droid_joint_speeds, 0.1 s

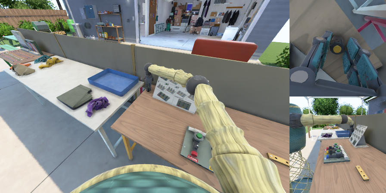R joints 91 13 77 50 -82 -81 -56, 989 -47 44, 1 -1 -100, 100 4 1, 34. Torso joints 604. Base. Head 0 41. Camera 135 -1 661, 76 -1 -65, -1 -100 0

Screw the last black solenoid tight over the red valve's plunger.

[0.00, 0.00, 0.00, 0.00, 0.00, 0.00, 0.00, 0.81, 0.000, 0.000, 0.000, 0.00, 0.00, 0.00]
